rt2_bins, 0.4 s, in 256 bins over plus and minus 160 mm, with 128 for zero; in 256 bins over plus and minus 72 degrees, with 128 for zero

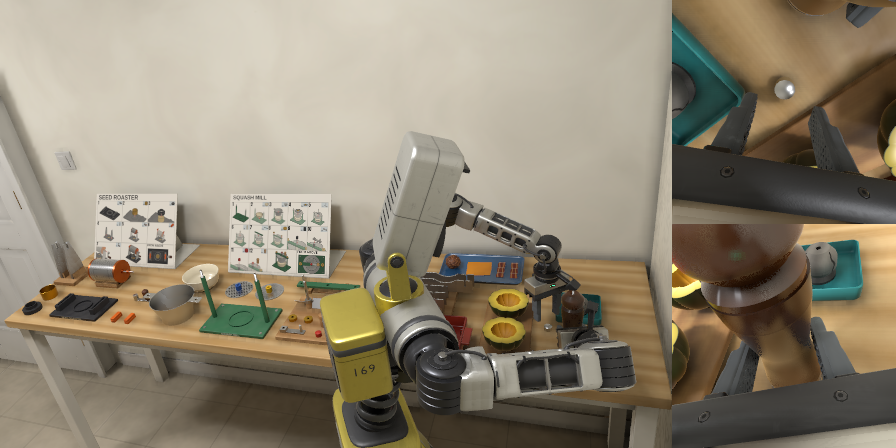R 512 136 70, 24 87 -43, 97 -26 0, 47. L 497 237 57, 0 0 -100, -99 -14 0, 50. Base. Camera -162 -960 1080, 9 89 -45, 97 -18 -16

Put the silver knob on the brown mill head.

0 128 128 128 128 128 128 169 129 123 96 128 128 128 140 128 128 128
